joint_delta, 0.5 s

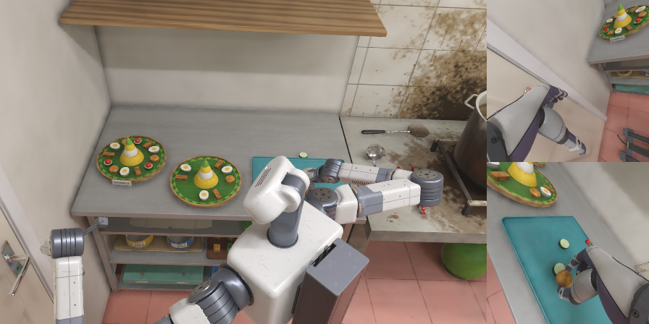R joints 82 127 -106 138 51 -41 43, 285 -475 50, 0 0 -100, 97 -26 0, 20, tips 15 21 124, 15 69 126, 6 44 69, -10 40 61, -21 39 55. L joints 42 68 -10 117 68 -96 29, 491 386 245, 0 0 -100, -100 0 0, 96, tips 15 12 123, 21 -106 124, 4 -106 125, -13 -107 122, -28 -104 102. Torso joints 630. Base. Camera -299 550 1268, 49 -54 -68, -72 -70 4

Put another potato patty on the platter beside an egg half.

R557262518536420300743485t501507499i501493499m500500498r500501498l500500499 B500500500
